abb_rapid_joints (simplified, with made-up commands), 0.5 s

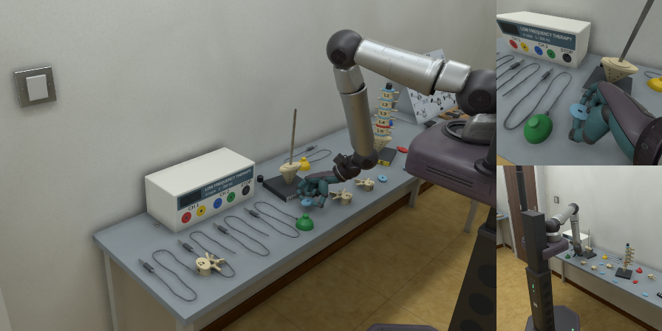R joints -17 81 -15 112 -28 -65 54, 450 121 24, -1 51 -86, 100 3 0, 18, tips 17 22 106, 17 67 108, 6 43 69, -10 41 61, -21 40 55. Torso joints 794. Base. Camera -314 1163 817, 62 -63 -46, -70 -72 4
MoveAbsJ [-16.7,80.9,-14.7,112.0,-28.5,-64.5,54.2], v10, fine, tool0;
g_MoveTo 17.9;
Set_thumb [16.8,22.5,106.0];
Set_index [17.1,67.3,108.0];
Set_middle [6.2,43.4,68.5];
Set_ring [-9.9,41.0,61.1];
Set_little [-21.3,40.4,55.1];
Set_torso [794.0];
Set_base [0.0,0.0,0.0];

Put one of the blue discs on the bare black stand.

MoveAbsJ [-15.0,60.6,-22.3,125.3,-42.6,-61.9,60.6], v300, fine, tool0;
g_MoveTo 16.0;
Set_thumb [16.8,23.1,105.8];
Set_index [17.1,64.5,106.9];
Set_middle [6.2,43.4,68.8];
Set_ring [-10.0,40.7,61.1];
Set_little [-20.5,40.2,55.4];
